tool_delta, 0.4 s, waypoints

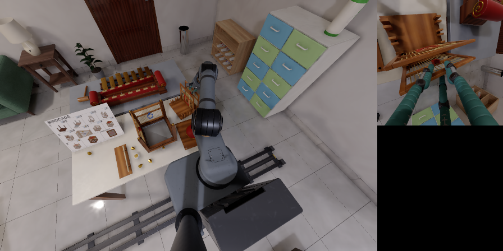R 34 856 850, -27 88 39, -84 -41 35, 35. Base. Camera 1054, 0 87 49, 100 0 0

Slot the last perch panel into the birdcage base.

R500501499500500500465 B500500500
